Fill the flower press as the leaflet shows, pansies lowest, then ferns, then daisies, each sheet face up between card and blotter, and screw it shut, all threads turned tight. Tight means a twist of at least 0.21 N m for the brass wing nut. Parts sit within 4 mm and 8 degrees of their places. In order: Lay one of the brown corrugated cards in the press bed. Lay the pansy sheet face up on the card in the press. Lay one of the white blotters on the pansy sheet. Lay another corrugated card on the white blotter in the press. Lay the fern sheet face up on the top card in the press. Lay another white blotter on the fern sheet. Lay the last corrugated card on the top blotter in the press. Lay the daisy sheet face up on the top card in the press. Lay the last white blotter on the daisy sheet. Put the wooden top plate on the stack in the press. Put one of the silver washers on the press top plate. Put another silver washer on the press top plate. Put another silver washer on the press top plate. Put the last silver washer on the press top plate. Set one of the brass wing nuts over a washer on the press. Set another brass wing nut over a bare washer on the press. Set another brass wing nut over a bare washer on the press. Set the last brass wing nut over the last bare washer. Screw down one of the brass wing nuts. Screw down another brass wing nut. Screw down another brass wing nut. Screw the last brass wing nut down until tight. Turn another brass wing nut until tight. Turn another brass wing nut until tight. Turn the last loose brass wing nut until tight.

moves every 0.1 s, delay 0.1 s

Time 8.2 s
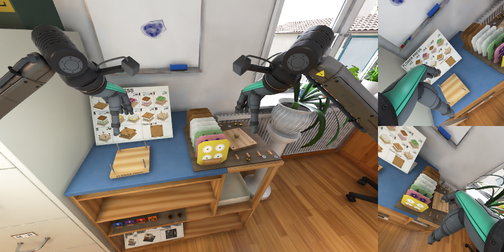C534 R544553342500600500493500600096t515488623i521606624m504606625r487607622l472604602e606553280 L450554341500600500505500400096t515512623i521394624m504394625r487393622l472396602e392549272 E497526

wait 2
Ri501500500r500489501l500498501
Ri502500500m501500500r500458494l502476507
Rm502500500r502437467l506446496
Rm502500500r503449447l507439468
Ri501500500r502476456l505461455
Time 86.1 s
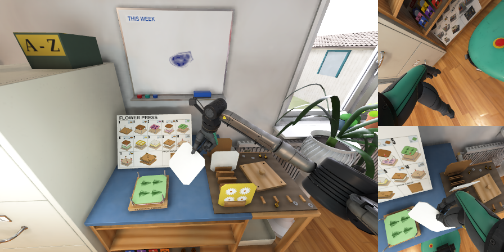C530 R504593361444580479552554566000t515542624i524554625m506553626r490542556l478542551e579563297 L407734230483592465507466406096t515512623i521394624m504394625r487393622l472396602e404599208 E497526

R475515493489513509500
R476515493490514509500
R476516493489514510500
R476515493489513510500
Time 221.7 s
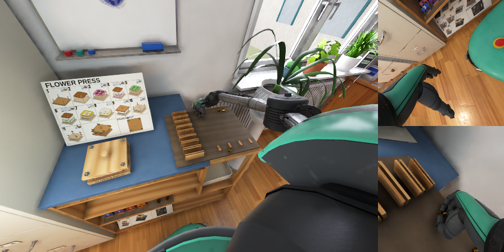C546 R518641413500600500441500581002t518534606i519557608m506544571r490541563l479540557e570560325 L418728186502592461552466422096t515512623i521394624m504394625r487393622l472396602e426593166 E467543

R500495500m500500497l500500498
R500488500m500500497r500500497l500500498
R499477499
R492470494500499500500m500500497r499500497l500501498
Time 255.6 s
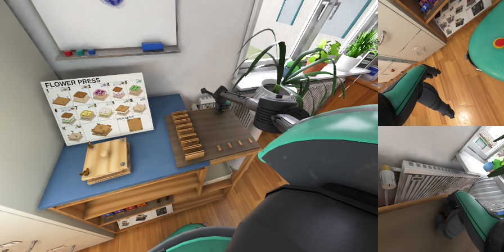C546 R552641424500600500552500585003t518534606i518558607m506544568r490540560l479540555e564563326 L418728186502592461552466422096t515512623i521394624m504394625r487393622l472396602e426593166 E467543

Rm500500497r500501498l500501498
Rm500500497
hold
Rm500501498r499501499l500501499
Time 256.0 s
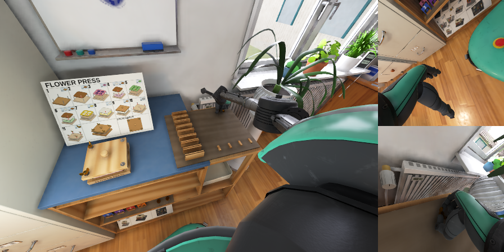C546 R552641424500600500552500585002t518534606i518558607m506544564r490541558l478541552e564563326 L418728186502592461552466422096t515512623i521394624m504394625r487393622l472396602e426593166 E467543

Rm500501499
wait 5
R500496500
R500491500
R499479500
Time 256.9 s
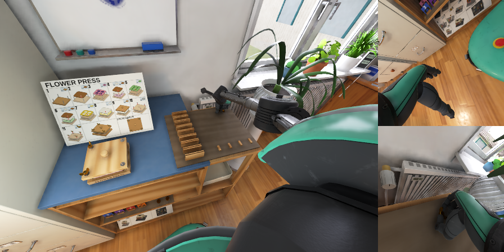C546 R552640424500600500552500585003t518534606i518558607m506545563r490542557l478542552e564563326 L418728186502592461552466422096t515512623i521394624m504394625r487393622l472396602e426593166 E467543

R495470497500498500500
R481469490500491500500i501496499r500501499
R466476481500485500500t500503498i501495498
R457485476499481500500t500504498i501494498
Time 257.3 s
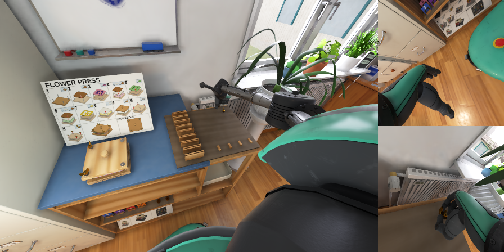C546 R547629422500600501546500589003t518534606i518558607m506545563r490542557l478542552e572558325 L418728186502592461552466422096t515512623i521394624m504394625r487393622l472396602e426593166 E467543

R454491474499480500500t500505497i501493496
R453494474499479500500t500506497m500500499l500500499e509495497
R453495473499479501500t501507496i502492495e506495499
R454494474499480501500
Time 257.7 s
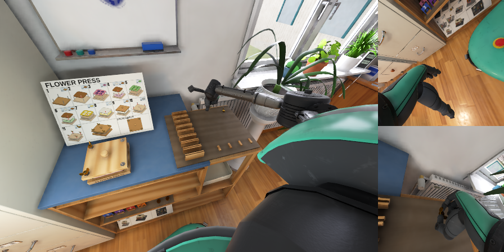C546 R528626411501600500519500598003t517534606i518558607m506545563r490542556l478542551e578556323 L418728186502592461552466422096t515512623i521394624m504394625r487393622l472396602e426593166 E467543

R453494474500480501500t501509496i502490496
R453494474500479500500t501506498i501492497
R453494473499479500500t501505498i501493497
R453494473499479500500t500503499i500496498
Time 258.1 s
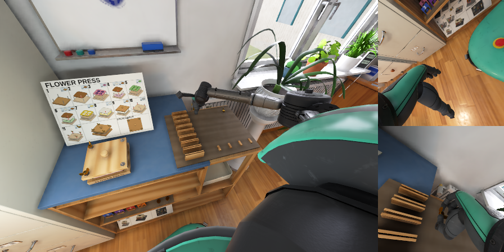C546 R510623400501600500490500600002t517534606i519557608m506545563r490542556l478542551e578556323 L418728186502592462552466422096t515512623i521394624m504394625r487393622l472396602e426593166 E467543

R453494474500480501500
R453495474500480501500m500500501l501500501e489500505
R453495473499479500500
R454494473499479500500i501495497
